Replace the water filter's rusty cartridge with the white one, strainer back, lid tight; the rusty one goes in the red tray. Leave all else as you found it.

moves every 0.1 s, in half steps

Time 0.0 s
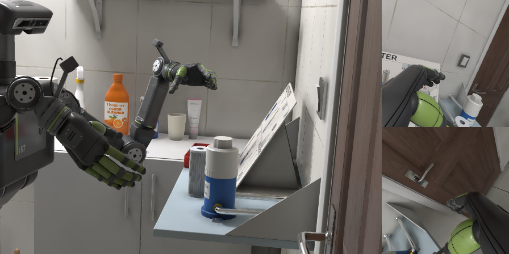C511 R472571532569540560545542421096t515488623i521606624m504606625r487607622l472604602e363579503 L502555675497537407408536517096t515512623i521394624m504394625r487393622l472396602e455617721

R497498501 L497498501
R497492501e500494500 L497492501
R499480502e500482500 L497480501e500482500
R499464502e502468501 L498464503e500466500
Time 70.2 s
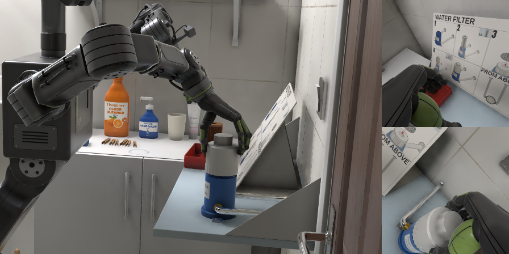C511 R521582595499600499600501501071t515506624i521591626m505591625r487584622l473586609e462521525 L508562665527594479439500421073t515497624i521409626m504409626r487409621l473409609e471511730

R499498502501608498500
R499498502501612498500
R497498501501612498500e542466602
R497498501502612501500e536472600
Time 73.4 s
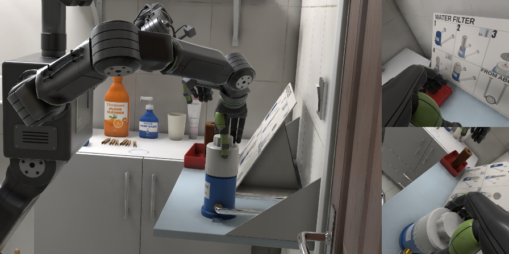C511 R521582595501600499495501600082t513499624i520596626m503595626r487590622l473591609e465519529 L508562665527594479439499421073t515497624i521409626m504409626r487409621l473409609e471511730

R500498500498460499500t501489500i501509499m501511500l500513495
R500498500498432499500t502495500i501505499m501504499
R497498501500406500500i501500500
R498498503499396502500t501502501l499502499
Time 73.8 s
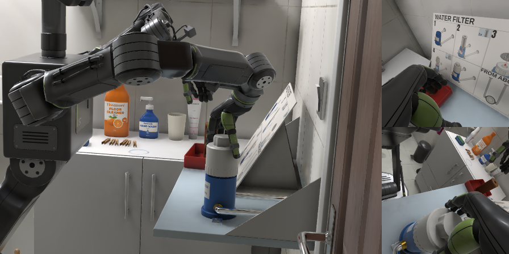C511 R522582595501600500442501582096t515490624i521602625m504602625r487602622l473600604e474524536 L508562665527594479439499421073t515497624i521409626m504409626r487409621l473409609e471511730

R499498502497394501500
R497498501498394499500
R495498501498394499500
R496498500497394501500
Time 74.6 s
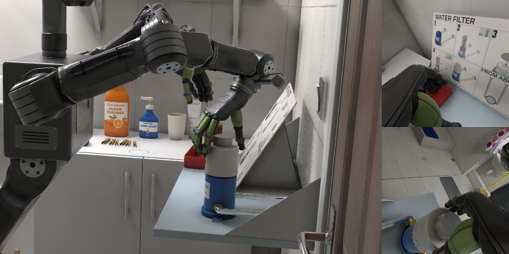C511 R522582595500600502421501439096t515491624i521602625m504602625r487602622l472601604e485521565 L508562666527594479439499421073t515497624i521409626m504409626r487409621l473409609e471511730

R498498499498394499500
R499498497497394501500
R499498497499394502500e476460486
R498498499500394500500e468454476
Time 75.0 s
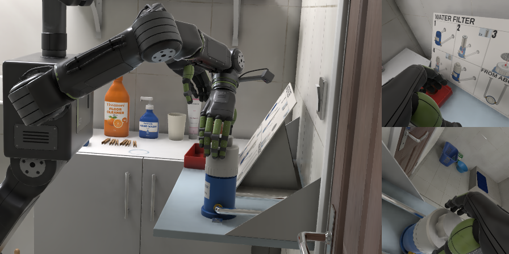C511 R522582595499600501489501401096t515491624i521602625m504602625r487602622l472601604e481515563 L508562665527594479439499421073t515497624i521409626m504409626r487409621l473409609e471511730

R496496500500394500500
R497498498499396502500
R499498497497396501500
R499498497500394500500
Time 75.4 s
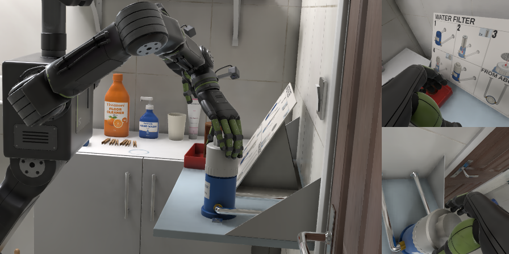C511 R522582595498600500564501423096t515491624i521602625m504602625r487602622l472601604e475511551 L508562666527594478439499421073t515497624i521409626m504409626r487409621l473409609e471511731

R498498499500394500500
R497498498500394500500
R497498498500396500500
R499500497500398500500
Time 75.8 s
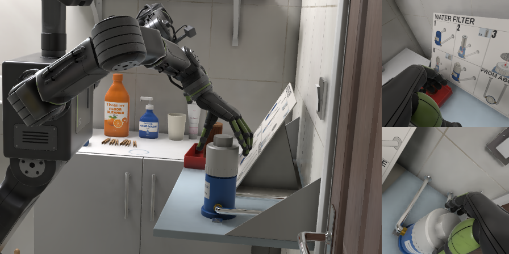C511 R522582595499600499600501493096t515491624i521602625m504602625r487602622l472601604e466517531 L508562665527594479439499421073t515497624i521409626m504409626r487409621l473409609e471511731

R498500499499400502500e463544434
R498500499499408502500
R498498499500414500500
R500500500500434500500
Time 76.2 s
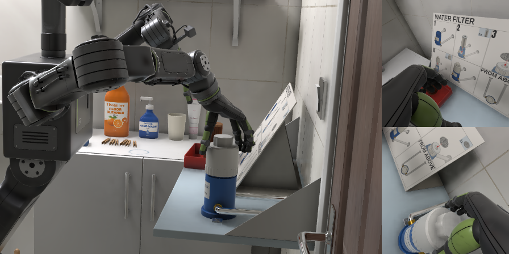C511 R522582595500600499582501557096t515491624i521602625m504602625r487602622l472601604e459527519 L508562665527594479439499421073t515497624i521409626m504409626r487409621l473409609e471511730

R500498500501466498500
hold
hold
hold
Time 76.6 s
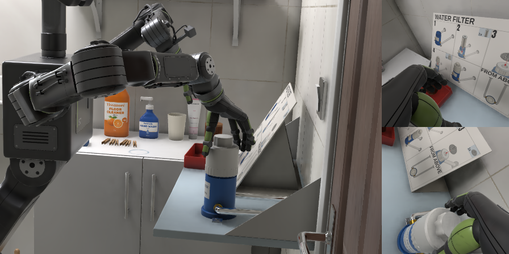C511 R522582595500600499577500564096t515491624i521602625m504602625r487602622l472601604e459529518 L508562665527594479439499421073t515497624i521409626m504409626r487409621l473409609e471511730

hold
R498500499
R498500499499500502500
R497500498
hold
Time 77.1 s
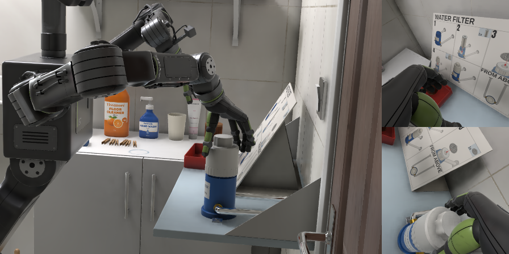C511 R522582595499600499577501564096t515491624i521602625m504602625r487602622l472601604e459529518 L508562665527594479439499421073t515497624i521409626m504409626r487409621l473409609e471511730

R497498501
hold
Rt500511500i500489500m500489500r501489500l501491504
Rt500512500i500487500m500487500r501488500l501490504
Rt500510499i500489499m500487500r500488500l500489504
Rt500510500i500502500m500489501r500489500l500494501
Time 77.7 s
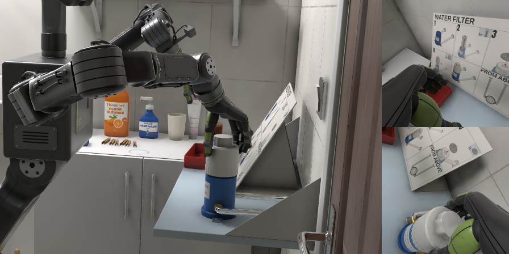C511 R522582595499600499577501564074t515502624i521592625m504590625r488590622l473588609e459529518 L508562665527594479439499421073t515497624i521409626m504409626r487409621l473409609e471511730

Rt500505500i500497500m500499500r500495500l499499500
Rt501518501i499489501m500497500
Rt502531498i499482500m500492499
Rt502535496i499480500m500489499
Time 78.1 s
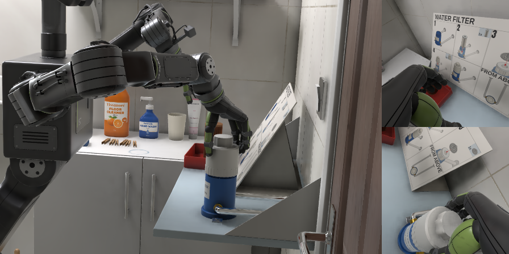C511 R522582595500600499577501564071t515505625i521592625m504590625r488585622l473584611e459529518 L508562665527594479439499421073t515497624i521409626m504409626r487409621l473409609e471511730

R499498502500516500500t502535495i500479499m500488498
R499498502500548500500r500499500l499503499e502470515
R499498502501572498500
R499498502501588498500m500488499e526476534
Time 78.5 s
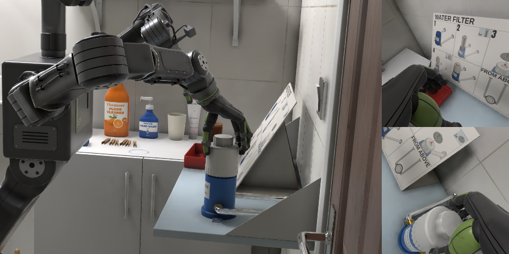C511 R521582595499600499593502537070t515505625i522591625m504590625r488585622l473583611e459524521 L508562665527594479439500421073t515497624i521409626m504409626r487409621l473409609e471511730

R501498503501600498500
R501498503501608498500
R501498503501610498500
R501498503501612498500e547462598
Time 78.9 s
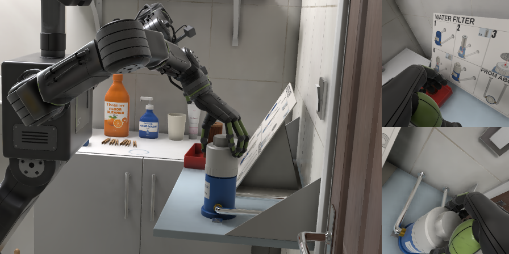C511 R521583595498600500592502461070t514504625i522590625m504589625r488584622l473583611e469518535 L508562665527594479439500421073t515497624i521409626m504409626r487409621l473409609e471511730

R502498501500612500500e539464602
R500498500500612500500t506536495i499481500m500490499
R500498500498612499500e533496585
R501498498500612500500e526496581
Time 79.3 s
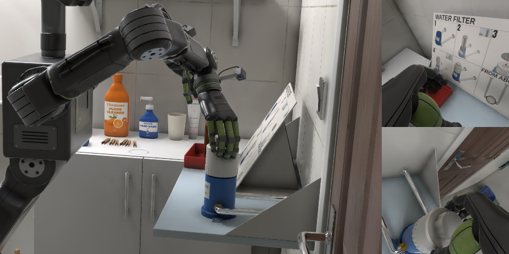C511 R521583595498600501533501406070t512505625i521590625m504589625r488584622l473583611e478513555 L508562666527594479439499421073t515497624i521409626m504409626r487409621l473409609e471511730

R499498497500612500500e521502571
R499498497501612498500
R500500496503612499500t507536495i499481499m501489499l499503498
R500500496503612499500e520528521
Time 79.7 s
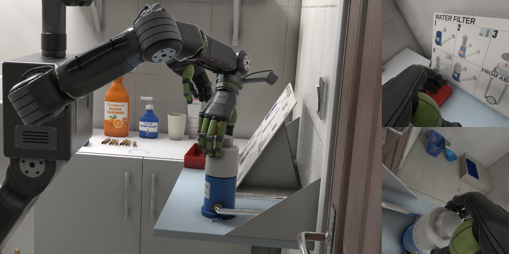C511 R522583596500600501452501412070t513505625i521591625m504590625r488584622l473583611e483516565 L508563666527594478439499421073t515497624i521409626m504409626r487409621l473409609e471511730

R499500495502612501500
R499500495503612499500
R499500495503612499500
R497500493503612499500e497510459
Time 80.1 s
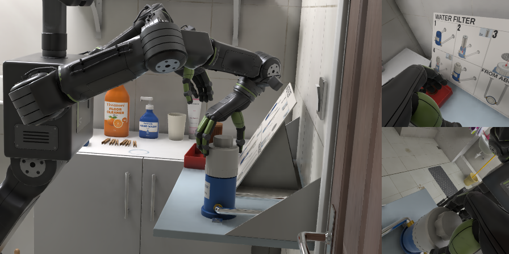C511 R522583596501600500403501477070t514505625i521591625m504590625r488584622l473583611e485521564 L508563666527594478439499421073t515497624i521409626m504409626r487409621l473409609e471511730

R497502493503612499500
R497502493503612499500
R495502492504614498500e470508405
R494502494504614498500t507535495m500489499l499504498e459516392
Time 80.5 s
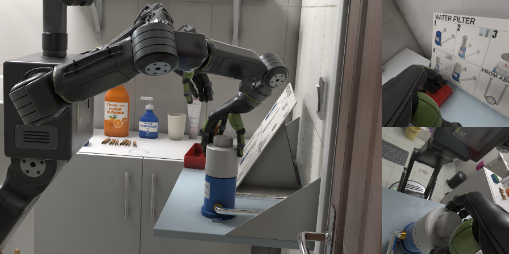C511 R522583595501600499418502557070t514505625i521591625m504590625r488584622l473583611e480521549 L508563666527594478439499421073t515497624i521409626m504409626r487409621l473409609e471511730

R496502495504612498500e449504402
R496502495503612499500e440496413
R495504497501612498500e438496421
R494502499501584498500e452500444
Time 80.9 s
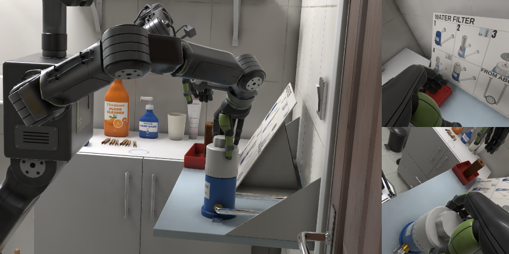C511 R522583595501600498488502599070t515506625i520592625m503590625r488584622l473583611e467521530 L508562665527594479439499421073t515497624i521409626m504409626r487409621l473409609e471511731

R494502499503538499500i499478500m501488499
hold
hold
Rt504532496i500479500
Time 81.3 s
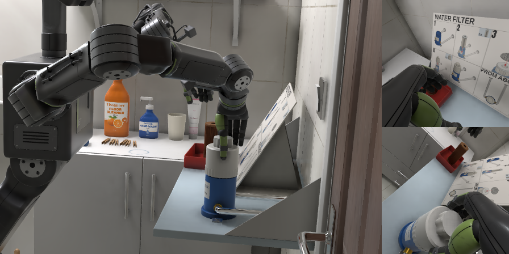C511 R522583595501600499505501600070t516506625i520592625m503590625r488584622l473583611e464521527 L508563665527594479439499421073t515497624i521409626m504409626r487409621l473409609e471511730

R493500500500498500500t501516500i500490501m501494500l500503499
R493500500500496500500t499500500i500501500m500501500l500501500
R495500501500490500500t500498500i500502500m500502500r500503500l500502499
R495498501500484500500t501496500i500504500m500504500r500505500l499505499
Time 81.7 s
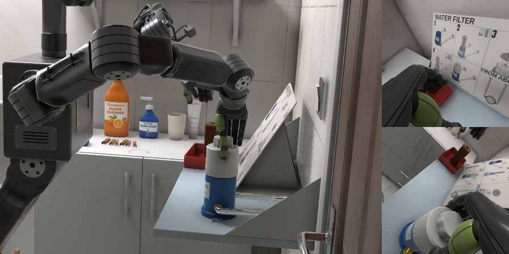C511 R522583595501600499500501600075t515503625i519595625m503593625r488586622l473583611e465521527 L508562665527594479439499421073t515497624i521409626m504409626r487409621l473409609e471511730

R496498500500476500500t501487500i501510500m501511500r500516500l499512496
R497498501500462500500t500487499i501507500m501512500r500516500l500511496
R499496502500434500500t499492499m501506500l500512495
R499498502499408502500l499510496
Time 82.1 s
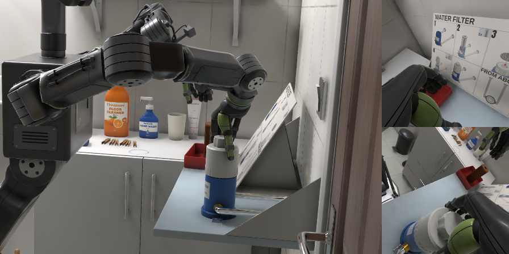C511 R521583595502600499461501592096t515491624i520600626m504603625r488603622l473595607e471525531 L508562665527594479439500421073t515497624i521409626m504409626r487409621l473409609e471511730

R499498502499396502500t500501500
R499498502499394502500i501502499m500499500l499505498
R497498501498394499500e547508586
R496498502498394499500
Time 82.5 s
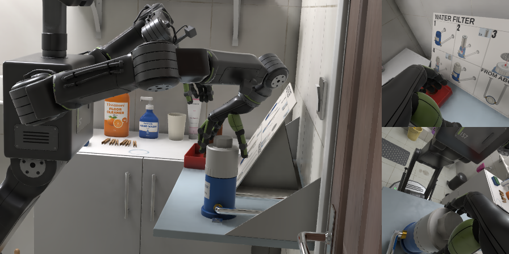C511 R522583595502600501407501536094t515492624i521599626m504602625r488603622l472600604e483529547 L508563665527594479439499421073t515497624i521409626m504409626r487409621l473409609e471511730

R497496501497394501500i500504499
R497498501497394501500e515482572
R497498501498394499500i500503499e500458563
R498496499498394499500e493458547
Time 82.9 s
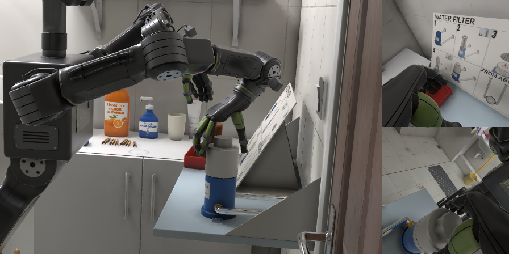C511 R522583595501600502409502458095t515492624i521602625m504602625r488603622l472600605e486525562 L508562665527594479439499421073t515497624i521409626m504409626r487409621l473409609e471511730

R497496498499394502500
R497498498499394502500
R498498499500394500500e485472494
R500498500498394499500e474456489
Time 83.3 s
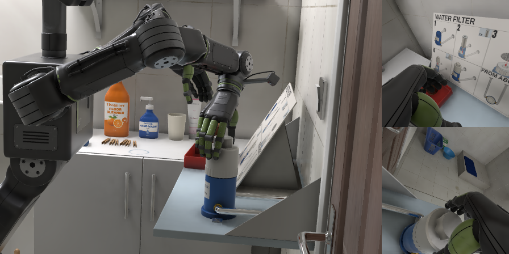C511 R522583595499600502468501405095t515492624i521602625m504602625r488603622l472600605e483518563 L508562665527594479439499421073t515497624i521409626m504409626r487409621l473409609e471511730

R498496499498394499500e471456478
R497496498499394502500
R498498496499396502500
R499500497500396500500
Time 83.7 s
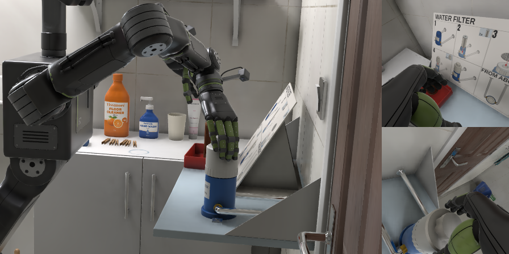C511 R522583595498600501546501411095t515492624i521602625m504602625r488603622l472600605e477512555 L508562666527594478439499421073t515497624i521409626m504409626r487409621l473409609e471511730

R498498499500394500500
R498498499500394500500
R498498499498396499500
R497498498497396501500
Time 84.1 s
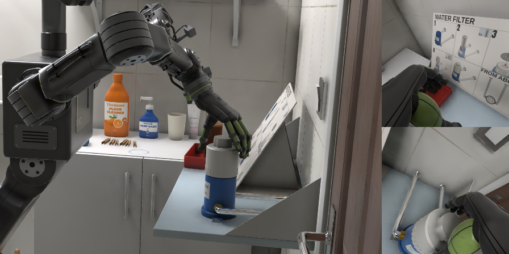C511 R522583595499600499596501472095t515492624i521602625m504602625r488603622l472600605e469515536 L508562665527594479439499421073t515497624i521409626m504409626r487409621l473409609e471511730

R497500498499396502500
R499500497499398502500
R499500497500406500500e468542448
R500500500502416501500
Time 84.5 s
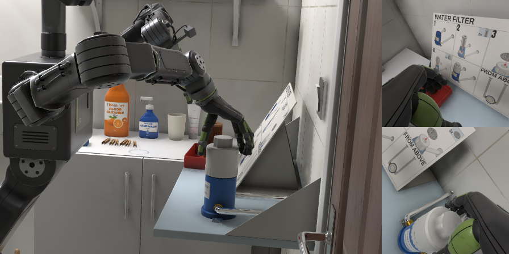C511 R521583595499600498590501544095t515492624i521602625m504602625r488603622l472600605e460525521 L508562665527594479439499421073t515497624i521409626m504409626r487409621l473409609e471511730

R500498500502432501500
R500498500500464500500
hold
R496498502500498500500
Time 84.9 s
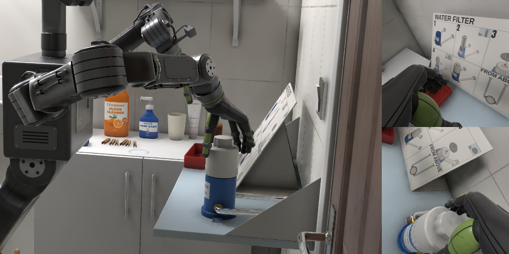C511 R522583595500600499577501564095t515492624i521602625m504602625r488603622l472600605e459529518 L508562665527594479439499421073t515497624i521409626m504409626r487409621l473409609e471511730

hold
hold
Rt500511500i500490500m500491500r500491500l500492504
Rt500514500i500488500m500488500r500488500l500490504
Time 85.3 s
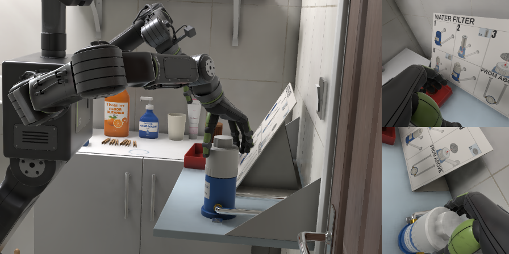C511 R522583595500600499577501564083t515498624i521595626m504597626r488597622l472595607e459529518 L508562665527594479439499421073t515497624i521409626m504409626r487409621l473409609e471511730

Rt500512500i500490500m500489500r500488500l500489503
Rt500511500i501500500m500488500r500488500l500494501
Rt500506501i500498501m500501500r500496500l500502499
Rt500520500i500490501m500498500
